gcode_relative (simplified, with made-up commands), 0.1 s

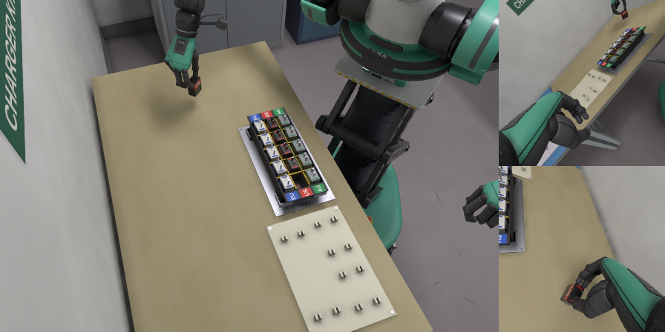R 376 -447 913, -21 -4 -98, 96 20 -21, 24, tips 16 26 125, 23 65 126, 6 64 125, -10 42 57, -22 41 52. L 402 371 1004, 3 -3 -100, -62 78 -5, 13, tips 15 -33 124, 24 -61 126, 6 -61 125, -10 -41 66, -22 -39 60. Base. Camera 1029 246 1751, -48 -35 -80, -60 80 0

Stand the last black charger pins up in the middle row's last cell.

T1 G91 G1 X3.9 Y22.8 Z3.8 A0.3 B-0.1 C2.0 S8.8
T1 M100 (thumb) -1.0 -0.5 0.3
T1 M100 (ring) -0.3 1.2 -1.0
T1 M100 (little) -0.2 0.7 -0.9
T2 G91 G1 X0.0 Y0.0 Z0.0 A0.0 B0.0 C0.0 S13.7
